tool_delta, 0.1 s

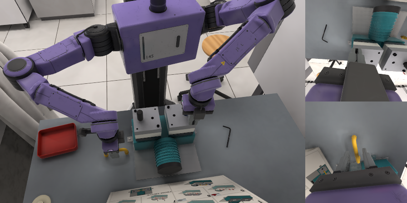R -148 747 313, 0 100 0, -13 0 99, 39. L 137 639 377, 0 100 0, -100 0 -3, 8. Base. Camera 807, -1 81 58, 100 1 0

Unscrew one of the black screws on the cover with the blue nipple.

R500500500 L500500500500500421492 B500500500
